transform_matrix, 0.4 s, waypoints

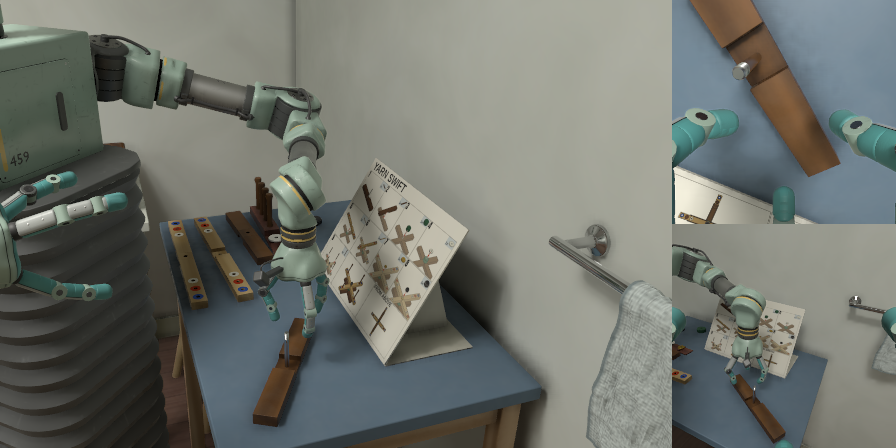R 390 -200 1168, 43 90 -7, 82 -42 -39, 142, tips 0 -82 147, 71 41 147, -71 41 147. L 471 168 854, 1 0 -100, -97 -23 -1, 73, tips 0 44 147, 39 -22 147, -39 -22 146. Base. Camera 899 -699 1477, -35 84 -42, 92 39 2
right matrix: 0.379 0.818 0.433 0.390 -0.111 -0.424 0.899 -0.200 0.918 -0.389 -0.070 1.168; gripper: 0.142; thumb: 0.000 -0.082 0.147; index: 0.071 0.041 0.147; middle: -0.071 0.041 0.147
left matrix: 0.231 -0.973 0.009 0.471 -0.973 -0.231 0.005 0.168 -0.002 -0.010 -1.000 0.854; gripper: 0.073; thumb: 0.000 0.044 0.147; index: 0.039 -0.022 0.147; middle: -0.039 -0.022 0.146
base: 0.000 0.000 0.000

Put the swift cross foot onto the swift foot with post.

right matrix: 0.378 0.818 0.433 0.390 -0.111 -0.425 0.898 -0.200 0.919 -0.388 -0.070 1.168
left matrix: 0.284 -0.959 0.018 0.446 -0.928 -0.270 0.256 0.201 -0.240 -0.089 -0.967 0.894; middle: -0.039 -0.023 0.146
